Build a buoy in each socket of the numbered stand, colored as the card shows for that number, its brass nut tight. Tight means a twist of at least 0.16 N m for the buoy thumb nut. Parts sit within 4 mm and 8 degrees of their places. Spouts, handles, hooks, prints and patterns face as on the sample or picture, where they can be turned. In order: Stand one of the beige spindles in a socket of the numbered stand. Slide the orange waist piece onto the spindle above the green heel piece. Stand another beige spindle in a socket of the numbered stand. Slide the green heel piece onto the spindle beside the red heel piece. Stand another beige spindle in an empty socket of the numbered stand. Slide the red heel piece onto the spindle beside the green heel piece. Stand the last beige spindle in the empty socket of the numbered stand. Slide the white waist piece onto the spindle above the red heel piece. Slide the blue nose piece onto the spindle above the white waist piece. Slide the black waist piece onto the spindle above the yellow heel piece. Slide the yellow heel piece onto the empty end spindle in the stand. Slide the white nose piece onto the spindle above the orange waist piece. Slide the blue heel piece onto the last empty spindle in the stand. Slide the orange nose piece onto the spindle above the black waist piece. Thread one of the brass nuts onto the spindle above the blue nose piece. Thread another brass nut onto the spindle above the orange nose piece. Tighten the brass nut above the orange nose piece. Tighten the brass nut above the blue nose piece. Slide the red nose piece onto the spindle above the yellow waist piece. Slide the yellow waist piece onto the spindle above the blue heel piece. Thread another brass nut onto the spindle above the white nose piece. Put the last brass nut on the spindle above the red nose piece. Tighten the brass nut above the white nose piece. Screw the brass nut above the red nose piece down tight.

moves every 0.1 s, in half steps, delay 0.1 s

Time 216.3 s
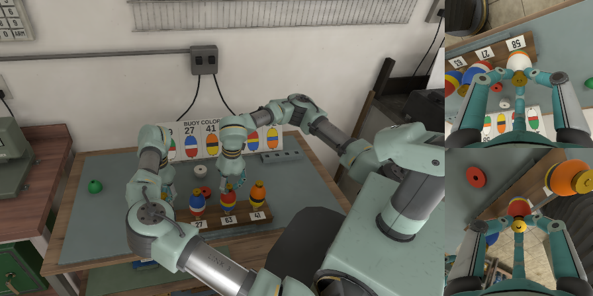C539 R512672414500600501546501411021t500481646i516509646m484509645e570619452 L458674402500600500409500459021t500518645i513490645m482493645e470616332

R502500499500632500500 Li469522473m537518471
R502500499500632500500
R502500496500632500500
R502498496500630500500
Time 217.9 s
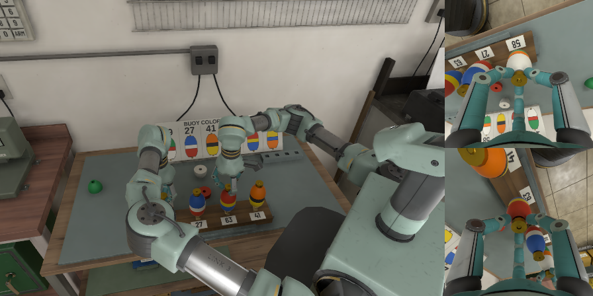C539 R512673414501600500436501424033t500475646i521512646m479512646e568628452 L458674402500600500409500459020t500518645i515491645m484491645e470616332

R500496497500370500500t500497501 L502494496500530500500
R500498497500370500500m499501501 L500496497500560500500
R502498496500372500500t500499500 L502496499500592500500
R503498498500370500500 L502496499500610500500
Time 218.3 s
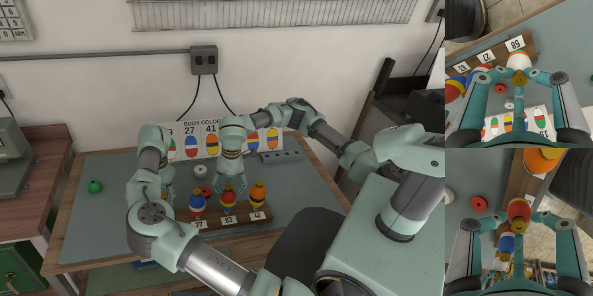C539 R512673414500600501510501400046t500469647i527516646m473515647e570621452 L458674402500600500404500473020t500518645i515491645m484491645e470615332

R502496499500370500500 L503496498500620500500
R502496499500370500500 L502498496500624500500
R502496499500372500500 L503498498500624500500
R503498498500372500500 L502496499500624500500t499473484m535518473
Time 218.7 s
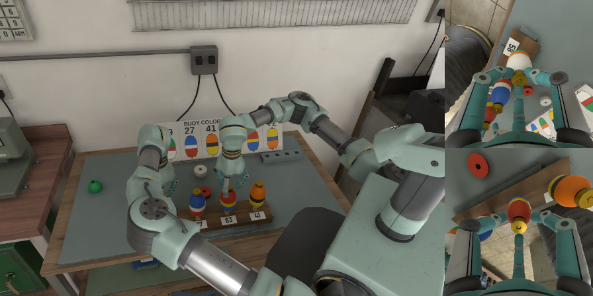C539 R512673414500600500578500438047t500468646i527516646m473516647e570615452 L458674402500600500409501542020t500518645i515491645m484491645e471613333

R502498499500370500500 L500496497500624500500
R502498499500370500500e502486499 L500496497502624499500
R500498497500370500500 L502496496502624499500
R500498497500370500500 L503496498500624500500
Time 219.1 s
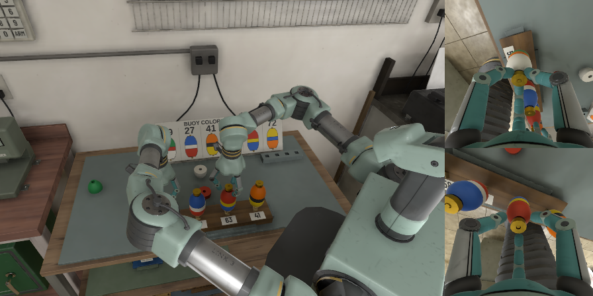C539 R512673414500600500599500512047t500468646i527516646m473516647e571611452 L458674402500600499463501593020t500518645i515491645m483491645e471611333

R500498497500370500500 L503498498500624500500
R502496499500370500500 L503496498500620500500
R503496498500370500500 L502496496500604500500
R502496499498370501500 L502496496500586500500
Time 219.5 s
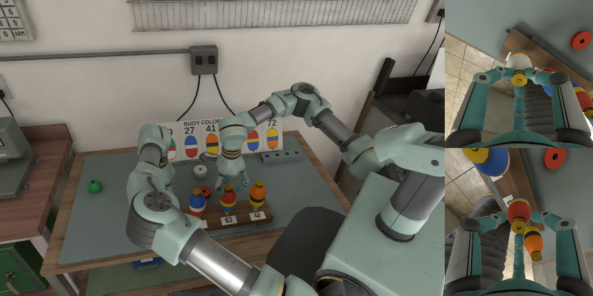C539 R512673413500600500560500580047t500468646i527516646m473516647e571607451 L458674402500600499537500593020t500518645i515491645m483491645e472609333

R502498496500370500500 L503496498500572500500
R500498497500372500500 L503496498500566500500
R500498497500370500500 L502496499500564500500
R502498499500370500500 L500496497500564500500
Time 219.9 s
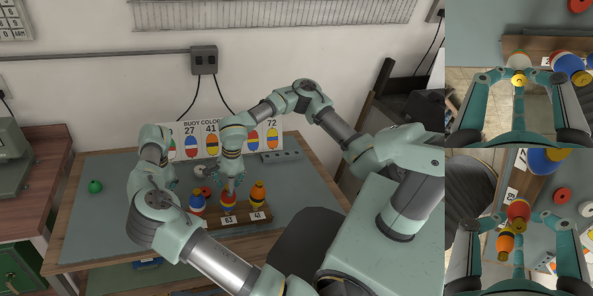C539 R512673413500600500485500599047t500468646i527516646m473516647e571604450 L458674402500600499577500564020t500518645i514491645m483492645e472608333

R502496499500370500500 L500496497500564500500t499473484m537515473
R503496498500374500500t500504500i497498500m504498500 L502496496500564500500t499473484i472523475
R500498497500384500500t500511500i491495500m511494500 L502496496500566500500t499474484i474524476m538513473
R500498497500402500500t500511500i491495500m510494500 L502496496500562500500t499474484i475525476m538512473
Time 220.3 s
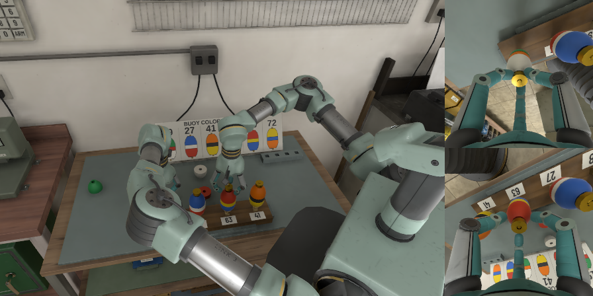C539 R512673413500600499419501558046t500469646i527515646m473516647e571601449 L458674402500600499595500530020t500518645i512489645m481494645e472607333

R502498499500436500500t500503499i497498499m504497498 L502496496500544500500t499474485i475526476m539511473
Rt500513495i483490492m517490491 Lt499474485i476528476m539510473
Rt500501500i498499500m501499499 Lt499473484i475528475m540510472
Rt500511496i486492494m514492494 Lt498473484i476529475m540509472
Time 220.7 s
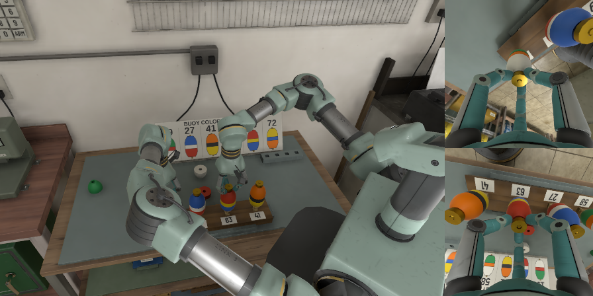C539 R512673414501600499401501516024t500479645i518510645m484509645e571599448 L458674402500600499600500502020t500518645i512488645m481495645e473607333

Rt500522488i473485482m527484481 Lt498474484
Rt500529482i466481473m535480472 Lt498474484
Rt500526484i469482476m532482475 Lt498474484i476530475m540508472
Rt500524486i471483479m529483478 Lt498473484m541508471
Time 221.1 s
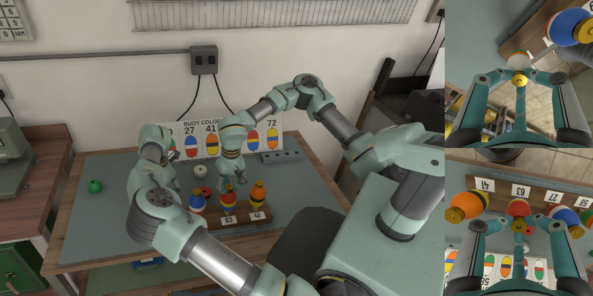C539 R512673414501600499401501516020t500481645i517509645m486509645e571599448 L458674402500600499600500502020t500518645i512488645m481494645e473607333

Rt500523487i472484480m528483479 Lt498473484i476530474
R502496496500504500500t500522488m527484480 Lt499479489i478523480m534510478
R502496496500530500500 Lt500493497i492508495m512503495
R502496496500564500500i472485481 Lt500501500i501500500m499500500
R500496497500596500500 Lt500502500i502500500m499498500
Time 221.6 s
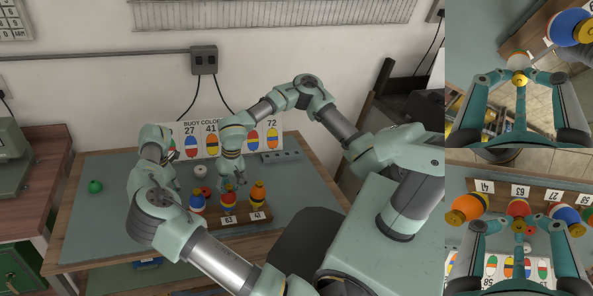C539 R512673413501600499403501526020t500481645i517509645m486509645e571599449 L458674402500600499600500502022t500519646i513487645m481495645e473607333

R502498499500616500500m527484481 Lt500503500i503500500m498497500
R502498499500626500500i473485481 L503498498500500500500t500503500i503499500m498497500
R502496499500630500500 Lt500512500i513496500m492492500
R500496497500630500500e496522505 Lt500510501i512496501m493492501
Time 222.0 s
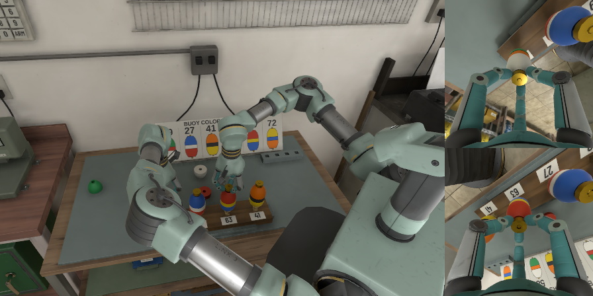C539 R512673413500600499443501582020t500481645i517509645m486509645e571602449 L458673402500600499600500502029t500523646i516486645m478492646e473607333

R502498499500630500500 L502496496t500504501i507500501m498495501
R503498498500630500500 L502478496t500507501i509497501m494494501
R503498498500630500500 L502456489t500510500i511495500m491494500
R502496496500630500500 L507430468t500510500i510495500
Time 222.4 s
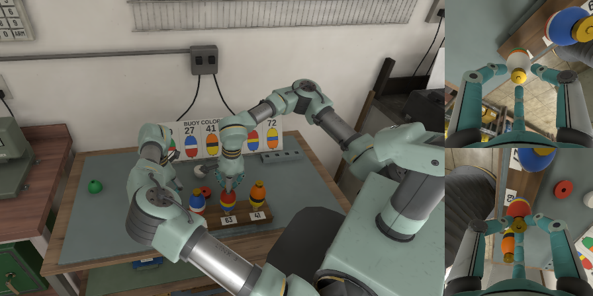C539 R512673413500600499519501598020t500481645i517509645m486509645e572605451 L458672402500600499600500502050t500534647i528483646m471484647e473606333

R500496497500630500500 L511420439
R500496497500630500500t500521488i473486481m526483481e496528505 L518426410
R500498497500630500500 L521440390m499499500e470464394
R500498497500630500500 L524456384
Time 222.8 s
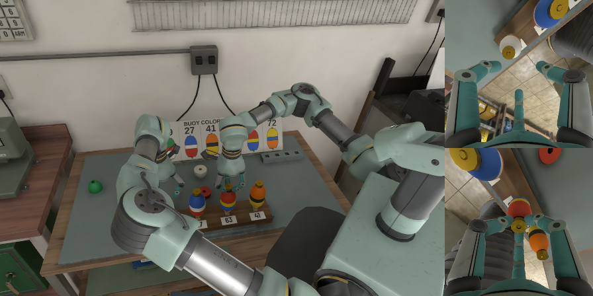C539 R512673413499600499583501555020t500481645i517509645m485509645e571608451 L460659391499600500600501502067t500541647i536479646m464480646e471597324

R502496499500630500500 L522466387
R502496499500630500500 L518476407
R502498499500630500500t500522488i472485481m528484480 L516482428
R502498499500630500500 L511490453
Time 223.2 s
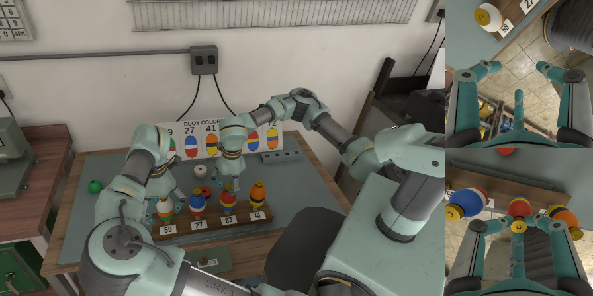C539 R512673413499600500598501479020t500481645i516510645m485508645e571613452 L463654372499600500600501502067t500541647i536479646m464479646e466593303

R502498499500630500500 L508492473
R503496500500630500500 L504496488
R502496499500630500500
R502496499500630500500
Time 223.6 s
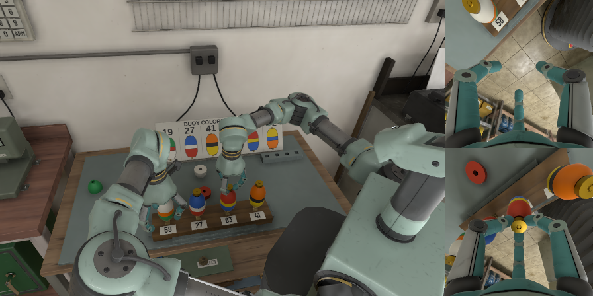C539 R512673413500600500553500415020t500481645i516510645m485509645e570617452 L464653368500600500600500502067t500541647i536479646m464479646e466592297

R502498499500630500500e492540499
R503496498500630500500
R503498498500630500500i473485481m527484480
R503498498500630500500
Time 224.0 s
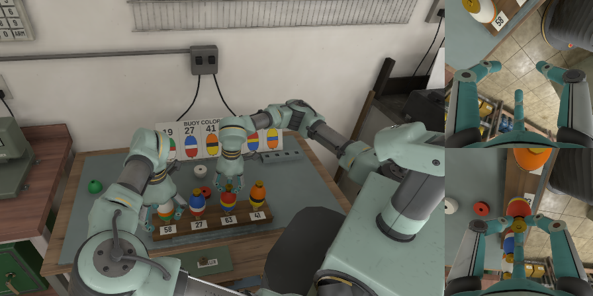C539 R512673413500600500476500403020t500481645i516510645m485509645e569624452 L464653368500600499600500502067t500541647i536479646m464479646e466592297

R502498499500628500500
R502496499500618500500
R502496499500600500500
R503496500500564500500
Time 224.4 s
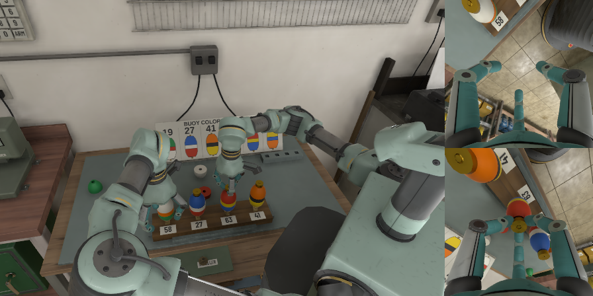C539 R512673413500600500415500447020t500481645i516510645m485509645e568629452 L464653368500600499600500502067t500541647i536479646m464479646e466592297

hold
hold
hold
hold
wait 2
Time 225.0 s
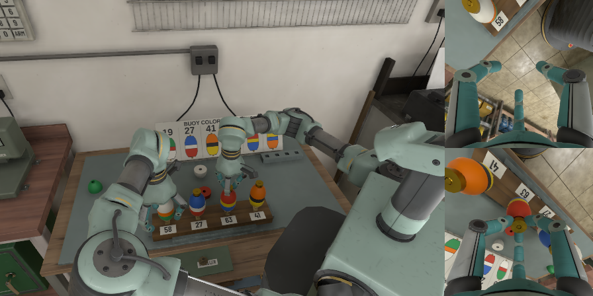C539 R512673413501600500407501465020t500481645i516510645m485509645e568631451 L464653368500600499600500502067t500541647i536479646m464479646e466592297

L503498500
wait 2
Rt500511495i485492492m515491492 L503498498
R502496499500494500500t500499500i499500500m501500500
R502496499500468500500t500499500i501501500m499501500
R502496499500436500500t500498500i502501500m498501500
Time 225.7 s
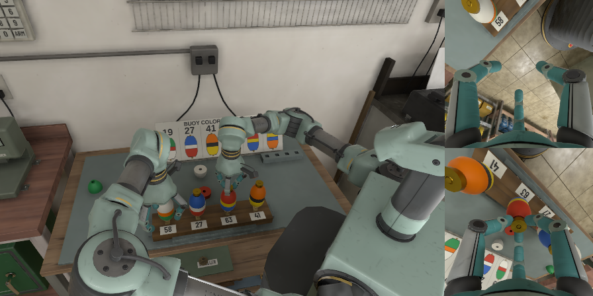C539 R512673413500600500409501460024t500479645i518511646m483509646e568631451 L464653368500600499600500502067t500541647i536479646m464479646e466592297

R503498500500404500500t500497500i503501500m498502500
R503498500500384500500t500492500i507504500m492505500
R504498499500374500500t500491501i508504501m491505501
R503498498500370500500
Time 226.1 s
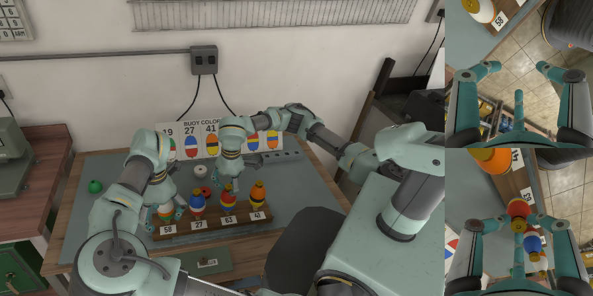C539 R512673414500600500444501417035t500474646i522513646m479512646e569627452 L464653368500600499600500502067t500541647i536479646m464479646e466592297

R503496498500370500500
R502496499500370500500m498501500e502472499
R502498499500372500500i501501500
R502498499500372500500
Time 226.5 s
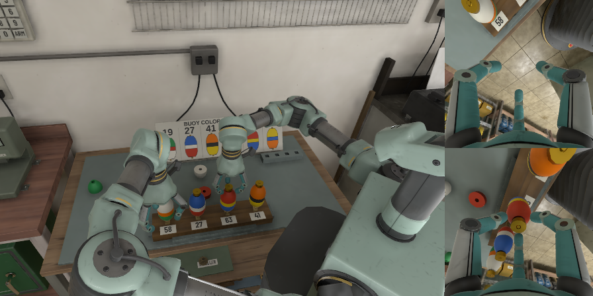C539 R512673413500600500520500402045t500469646i527515646m473515646e570620452 L464653368500600499600500502067t500541647i536479646m464479646e466592297

R502496499500372500500
R503496500500370500500
R503498500500370500500
R503498500500370500500
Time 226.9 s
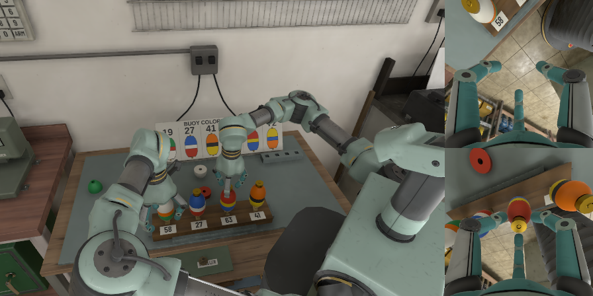C539 R512673413500600500584500446046t500469646i527516646m473515646e570615452 L464653368500600499600500502067t500541647i536479646m464479646e466592297

R502498499500370500500
R503498498500370500500
R503498498500370500500
R502496499498370501500
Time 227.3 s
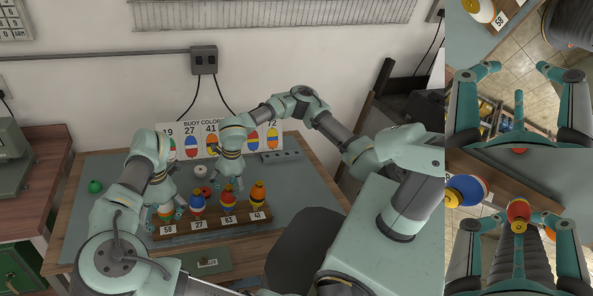C539 R512673413500600500597500522046t500469646i527516646m473515646e571611452 L464653368500600499600500502067t500541647i536479646m464479646e466592297

R502496499498370501500
R503498500500372500500
R503498500500372500500
R502498499500370500500
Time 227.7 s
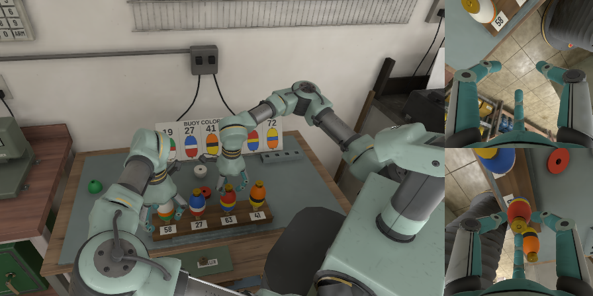C539 R512673413500600500552500585046t500469646i527516646m473515646e571606451 L464653368500600499600500502067t500541647i536479646m464479646e466592297

R502496499500370500500
R502496499500370500500
R502498499500370500500
R502498499500370500500
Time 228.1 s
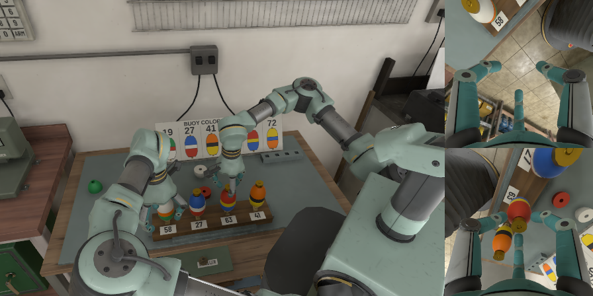C539 R512673413500600500475501597046t500469646i527516646m473515646e571603450 L464653368500600499600500502067t500541647i536479646m464479646e466592297

R502498499500370500500
R503498500500372500500t500504500i497498500m503498500
R503498500500384500500t500512500i490494500m510494500
R504498499500402500500
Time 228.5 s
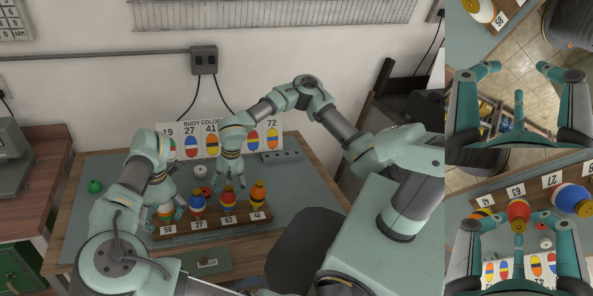C539 R512673413501600500414501550043t500471646i526515646m474515646e571600449 L464653368500600499600500502067t500541647i536479646m464479646e466592297

R502498499500438500500t500503499i495497499m505497499
R502496499500470500500t500514494i482490491m518490491
Rt500521489i474485484m526486484
R502496499500504500500t500526486i469482478m531483478
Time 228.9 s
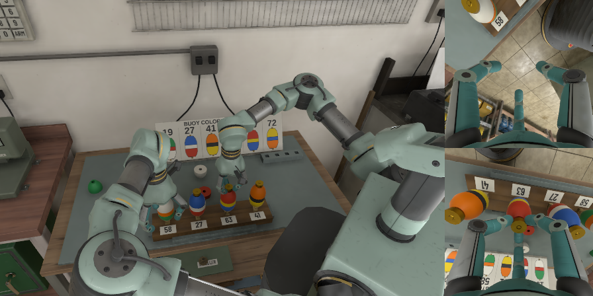C539 R512673414501600500401501516022t500481645i517510645m483509645e571599448 L464653368500600499600500502067t500541647i536479646m464479646e466592297

R503496498500532500500t500525485i470482477m531483476
R503496498500564500500t500524486i471482479m530483478e500518507
R503498498500596500500t500523487i473483480m529484480
R502498499500616500500t500522488i473483481m528484481
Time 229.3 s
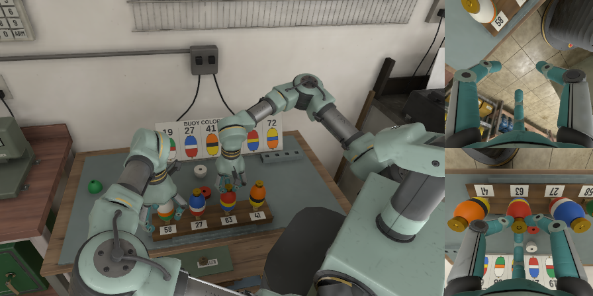C539 R512673413501600500408501539021t500482645i516510645m484509645e571599448 L464653368500600499600500502067t500541647i536479646m464479646e466592297

R503498500500626500500m528485481
R503496500501630502500t500521488i474484482m527485481
R503498500501630502500t500521489m527485482
R502498499501630502500
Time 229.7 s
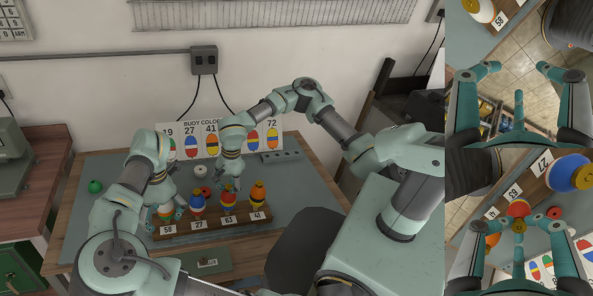C539 R512673413500600500470500595021t500482645i516510645m484509645e571603450 L464653368500600499600500502067t500541647i536479646m464479646e466592297

R502498499500630500500
R503498498500630500500
R502496499500630500500i475485483m526485483
R502496499501630502500
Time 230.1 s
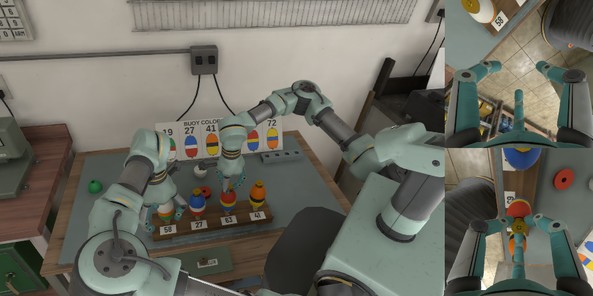C539 R512673413500600500538500593021t500482645i516509645m484509645e571606451 L464653368500600499600500502067t500541647i536479646m464479646e466592297

R502498499501630502500
R503498498500630500500
R503496498500630500500t500520490i475486484m525486484
R503498500500630500500
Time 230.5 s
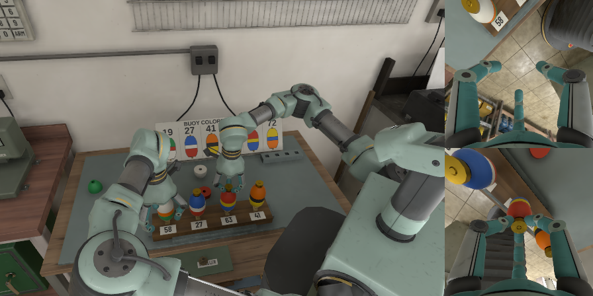C539 R512673413500600500593500537021t500482645i516509645m484509645e571609451 L464653368500600499600500502067t500541647i536479646m464479646e466592297

R503496500501630502500
R502498499500630500500t500519490i476486485m524486484
R503498498500630500500i477486485m524486485
R502498499500630500500e494534502
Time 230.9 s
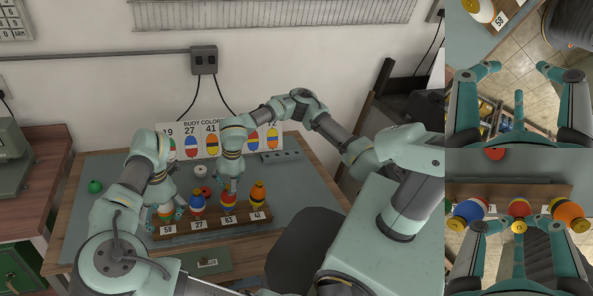C539 R512673413500600500591501460021t500482645i516510645m484509645e571613452 L464653368500600499600500502067t500541647i536479646m464479646e466592297

R502498499500630500500t500518491i478487486m523487486
R502498499500630500500
R502496499500630500500t500517491m522487486
R503496498500630500500i478487487
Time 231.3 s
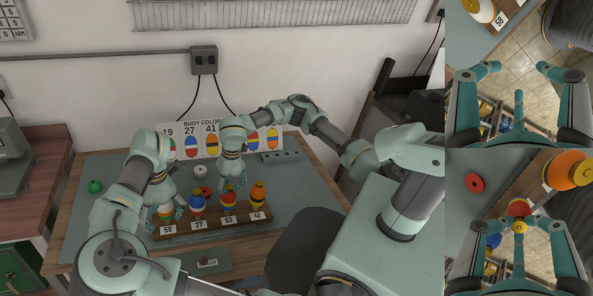C539 R512673413500600500525500403021t500482645i516510645m484509645e570620452 L464653368500600499600500502067t500541647i536479646m464479646e466592297

R502496499500630500500m522488486
R502498499500630500500
R502498499500630500500
R503498498500628500500
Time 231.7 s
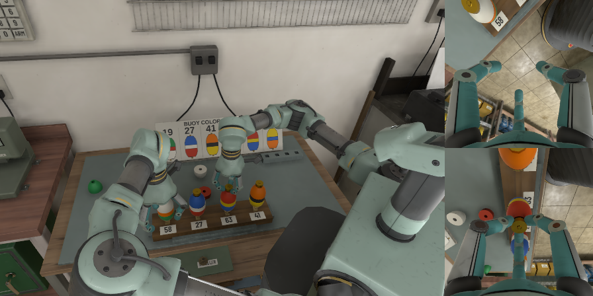C539 R512673414500600500457501410021t500482645i517510645m484509645e569624452 L464653368500600499600500502067t500541647i536479646m464479646e466592297

R502498499500618500500e491536494
R502496499500600500500
R502498499500564500500
hold
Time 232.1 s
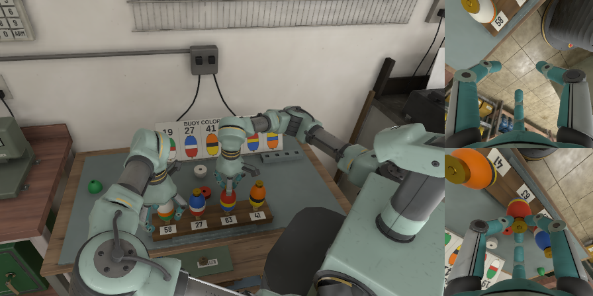C539 R512673413501600500409501458021t500482645i517510645m484509645e568630452 L464653368500600499600500502067t500541647i536479646m464479646e466592297

Ri478488487m521487487
hold
hold
Rt500509496i489493494m511494494
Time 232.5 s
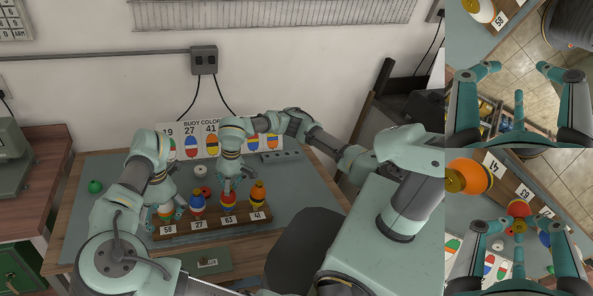C539 R512673413501600500406501465021t500482645i516510645m484509645e568631451 L464653368500600499600500502067t500541647i536479646m464479646e466592297

R503496500500494500500t500500501i500499500m501500500
R503496500500468500500t500498500i501500500m499501500
R503496500500436500500t500498500i502501500m498501500
R502498499500404500500t500497499i503502500m498502500
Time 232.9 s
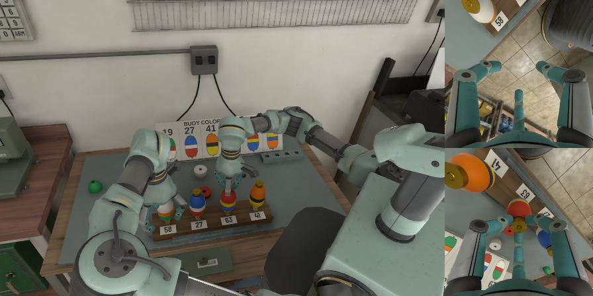C539 R512673413501600500411501455025t500480646i518511646m482510646e568630452 L464653368500600499600500502067t500541647i536479646m464479646e466592297

R502498499500384500500t500492500i507504500m493504500
R502498499500374500500t500491500i508504500m492505500
R502496499500370500500t500493501m493504501
R503496498500370500500t500496501i504502501
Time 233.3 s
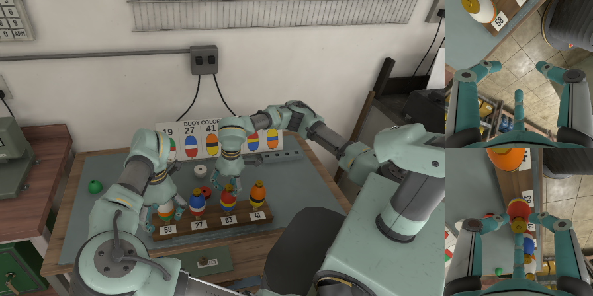C539 R512673413501600501461501408041t500472646i525514646m475514646e569625452 L464653368500600499600500502067t500541647i536479646m464479646e466592297

R503496498500370500500
R502498499498370501500
R502498499498370501500
R503498500500372500500e502482499
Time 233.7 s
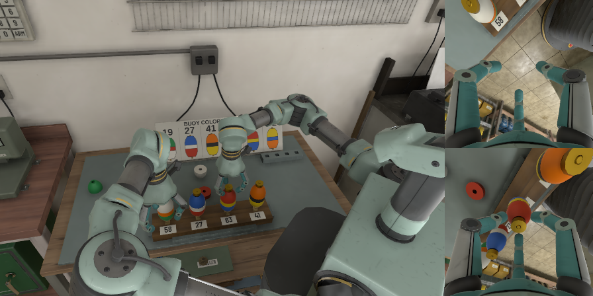C539 R512673413500600500539500408046t500469647i527516647m473515647e570618452 L464653368500600499600500502067t500541647i536479646m464479646e466592297

R503496500501372502500
R503498500500370500500
R502498499500370500500
R502498499500370500500
